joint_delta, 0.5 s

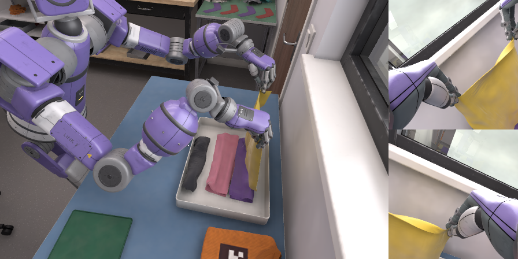R joints 76 16 -27 98 16 -81 38, 664 -92 277, 34 19 -92, 94 -8 33, 0, tips 12 41 125, 22 50 126, 4 51 127, -13 47 122. L joints 80 31 -28 91 48 -69 5, 665 149 281, 30 -15 -94, -85 41 -34, 0, tips 15 -47 123, 23 -52 126, 5 -44 124, -13 -47 122. Torso joints 430. Base. Camera 582 -604 762, -14 71 -69, 97 23 3

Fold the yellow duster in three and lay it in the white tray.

R455524505571499480514500t508543476i497477488m501484491r500500500 L462529496575493496540500t505466480i496525488m500509495r500499500 B500500500
